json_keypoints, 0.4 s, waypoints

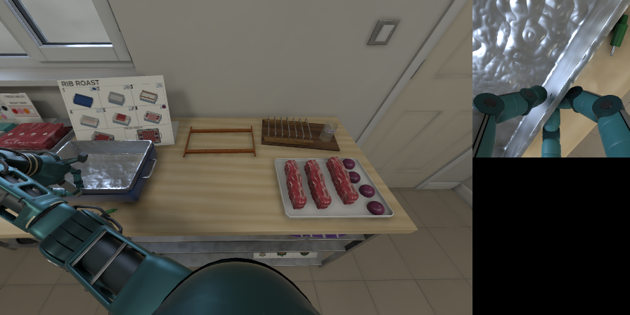R 410 524 72, 6 0 -100, -100 0 -6, 5, tips 0 -14 153, 7 4 150, -9 5 149. Base. Head 0 47. Camera 109 0 557, 68 0 -73, 0 -100 0
{"arm": {"points": [401.9, 524.1, 192.2, 422.2, 524.4, 73.3, 397.1, 524.3, 71.7], "thumb": [0.0, -14.1, 152.5], "index": [6.8, 3.9, 149.6], "middle": [-9.2, 5.3, 149.1]}, "base": [0.0, 0.0, 0.000], "head": [-0.001, 0.821]}

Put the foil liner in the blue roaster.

{"arm": {"points": [402.9, 524.2, 189.5, 444.8, 524.0, 72.0, 376.7, 524.0, 67.6], "thumb": [0.0, -26.6, 152.8], "index": [32.2, 18.8, 152.6], "middle": [-31.5, 18.2, 152.6]}}
